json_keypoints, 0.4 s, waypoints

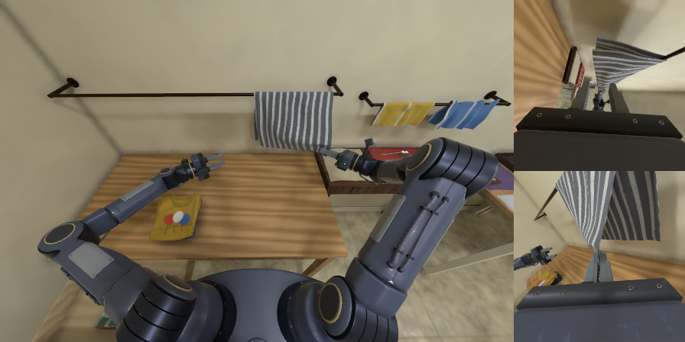R 599 -285 1102, 65 75 -13, 67 -64 -37, 2. L 592 158 1056, 52 -85 -4, 15 4 99, 33. Base. Head 0 49. Camera 52 0 1598, 66 0 -75, 0 -100 0
{"right": {"points": [521.3, -374.6, 1117.8, 591.9, -277.6, 1106.4, 606.6, -291.7, 1098.3]}, "left": {"points": [529.7, 260.3, 1061.3, 596.1, 159.1, 1082.7, 588.2, 156.8, 1030.0]}, "base": [0.0, 0.0, 0.000], "head": [0.000, 0.851]}

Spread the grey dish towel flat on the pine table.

{"right": {"points": [506.4, -376.2, 1127.2, 575.6, -278.5, 1114.4, 588.8, -291.0, 1106.1]}, "left": {"points": [529.8, 260.1, 1061.3, 596.2, 158.9, 1082.6, 588.3, 156.6, 1029.9]}, "base": [0.2, -0.1, 0.000], "head": [-0.002, 0.851]}
